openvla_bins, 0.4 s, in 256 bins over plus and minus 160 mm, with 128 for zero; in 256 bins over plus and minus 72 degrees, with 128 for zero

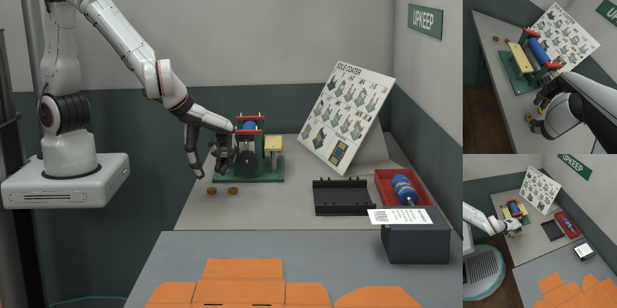R -54 39 1518, 6 96 29, 85 -20 49, 38, tips 21 36 177, 34 95 178, 9 95 178, -14 57 94, -30 56 85. Base. Camera 532, -5 -96 -28

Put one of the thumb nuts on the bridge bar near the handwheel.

128 145 131 127 125 128 65 128 131 128 128 127 128 128 128 128 127 128 128 128 128 128 128 128 128
